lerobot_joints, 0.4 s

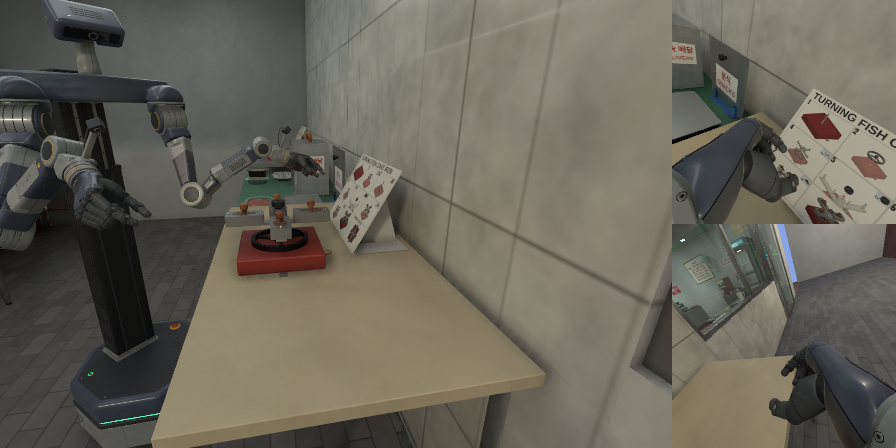R joints 41 40 -45 101 11 -67 88, 637 -240 242, 65 49 -58, 60 -80 0, 23, tips 15 21 125, 15 74 126, 6 44 74, -10 40 66, -21 39 60. L joints -7 33 44 99 -34 -59 75, 548 509 203, 80 16 -57, 19 -98 -1, 22, tips 15 -21 124, 15 -73 125, 6 -44 74, -9 -41 66, -22 -39 60. Torso joints 579. Base. Camera 1301 -565 443, -50 80 -33, 85 53 0
{"right_j1.pos": 41.3, "right_j2.pos": 39.6, "right_j3.pos": -45.2, "right_j4.pos": 101.2, "right_j5.pos": 11.0, "right_j6.pos": -67.1, "right_j7.pos": 87.8, "right_grip.pos": 24, "right_thumb_x.pos": 14.7, "right_thumb_y.pos": 20.7, "right_thumb_z.pos": 124.6, "right_index_x.pos": 15.1, "right_index_y.pos": 73.7, "right_index_z.pos": 125.7, "right_middle_x.pos": 6.1, "right_middle_y.pos": 43.6, "right_middle_z.pos": 73.8, "right_ring_x.pos": -9.7, "right_ring_y.pos": 40.2, "right_ring_z.pos": 65.7, "right_little_x.pos": -21.4, "right_little_y.pos": 39.0, "right_little_z.pos": 59.7, "left_j1.pos": -6.7, "left_j2.pos": 32.6, "left_j3.pos": 43.6, "left_j4.pos": 99.1, "left_j5.pos": -33.8, "left_j6.pos": -58.6, "left_j7.pos": 74.7, "left_grip.pos": 23, "left_thumb_x.pos": 14.9, "left_thumb_y.pos": -20.7, "left_thumb_z.pos": 124.0, "left_index_x.pos": 15.5, "left_index_y.pos": -72.5, "left_index_z.pos": 125.4, "left_middle_x.pos": 6.5, "left_middle_y.pos": -43.7, "left_middle_z.pos": 73.7, "left_ring_x.pos": -9.5, "left_ring_y.pos": -40.6, "left_ring_z.pos": 65.6, "left_little_x.pos": -21.6, "left_little_y.pos": -38.6, "left_little_z.pos": 59.9, "t1.pos": 579.2, "forward.pos": 0.0, "left.pos": 0.0, "turn_left.pos": 0.0}

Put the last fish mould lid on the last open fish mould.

{"right_j1.pos": 41.3, "right_j2.pos": 39.6, "right_j3.pos": -45.2, "right_j4.pos": 101.1, "right_j5.pos": 11.0, "right_j6.pos": -67.1, "right_j7.pos": 87.8, "right_grip.pos": 24, "right_thumb_x.pos": 14.6, "right_thumb_y.pos": 20.8, "right_thumb_z.pos": 124.6, "right_index_x.pos": 15.0, "right_index_y.pos": 73.4, "right_index_z.pos": 125.7, "right_middle_x.pos": 6.0, "right_middle_y.pos": 43.7, "right_middle_z.pos": 74.1, "right_ring_x.pos": -9.8, "right_ring_y.pos": 40.1, "right_ring_z.pos": 65.4, "right_little_x.pos": -20.7, "right_little_y.pos": 38.8, "right_little_z.pos": 59.0, "left_j1.pos": -7.1, "left_j2.pos": 32.5, "left_j3.pos": 43.6, "left_j4.pos": 98.9, "left_j5.pos": -34.1, "left_j6.pos": -58.4, "left_j7.pos": 75.2, "left_grip.pos": 23, "left_thumb_x.pos": 15.0, "left_thumb_y.pos": -20.6, "left_thumb_z.pos": 124.0, "left_index_x.pos": 15.4, "left_index_y.pos": -72.4, "left_index_z.pos": 125.4, "left_middle_x.pos": 6.5, "left_middle_y.pos": -43.7, "left_middle_z.pos": 73.8, "left_ring_x.pos": -9.5, "left_ring_y.pos": -40.6, "left_ring_z.pos": 65.6, "left_little_x.pos": -21.4, "left_little_y.pos": -38.6, "left_little_z.pos": 59.9, "t1.pos": 579.2, "forward.pos": 0.1, "left.pos": -0.2, "turn_left.pos": 0.0}
